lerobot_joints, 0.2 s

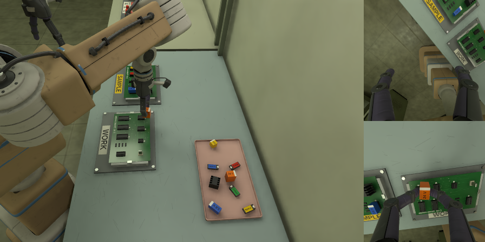R joints 99 9 -128 88 -56 11 -40, 400 -162 84, -2 -2 -100, -87 -49 3, 14, tips 0 -15 145, 0 16 146. L joints 126 18 -107 121 -68 26 -77, 310 149 274, 0 0 -100, 0 -100 0, 126, tips 0 75 146, 0 -74 147. Torso joints 607. Base. Camera -62 -591 724, 57 34 -74, 56 -83 5
{"right_j1.pos": 99.5, "right_j2.pos": 8.7, "right_j3.pos": -127.6, "right_j4.pos": 87.9, "right_j5.pos": -55.6, "right_j6.pos": 11.2, "right_j7.pos": -40.5, "right_grip.pos": 11, "right_thumb_x.pos": 0.0, "right_thumb_y.pos": -15.4, "right_thumb_z.pos": 145.3, "right_index_x.pos": 0.0, "right_index_y.pos": 15.6, "right_index_z.pos": 145.9, "left_j1.pos": 126.0, "left_j2.pos": 18.4, "left_j3.pos": -107.4, "left_j4.pos": 121.1, "left_j5.pos": -67.6, "left_j6.pos": 25.9, "left_j7.pos": -77.4, "left_grip.pos": 100, "left_thumb_x.pos": 0.0, "left_thumb_y.pos": 74.6, "left_thumb_z.pos": 146.0, "left_index_x.pos": 0.0, "left_index_y.pos": -74.1, "left_index_z.pos": 146.5, "t1.pos": 606.8, "forward.pos": 0.0, "left.pos": 0.0, "turn_left.pos": 0.0}

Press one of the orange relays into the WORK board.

{"right_j1.pos": 96.7, "right_j2.pos": 4.4, "right_j3.pos": -125.9, "right_j4.pos": 83.7, "right_j5.pos": -56.5, "right_j6.pos": 10.7, "right_j7.pos": -49.0, "right_grip.pos": 0, "right_thumb_x.pos": 0.0, "right_thumb_y.pos": 8.1, "right_thumb_z.pos": 133.6, "right_index_x.pos": 0.0, "right_index_y.pos": -17.9, "right_index_z.pos": 127.3, "left_j1.pos": 125.6, "left_j2.pos": 18.4, "left_j3.pos": -107.6, "left_j4.pos": 121.2, "left_j5.pos": -67.4, "left_j6.pos": 25.4, "left_j7.pos": -77.3, "left_grip.pos": 100, "left_thumb_x.pos": 0.0, "left_thumb_y.pos": 74.6, "left_thumb_z.pos": 146.0, "left_index_x.pos": 0.0, "left_index_y.pos": -74.1, "left_index_z.pos": 146.5, "t1.pos": 609.8, "forward.pos": 0.0, "left.pos": -0.3, "turn_left.pos": 0.0}
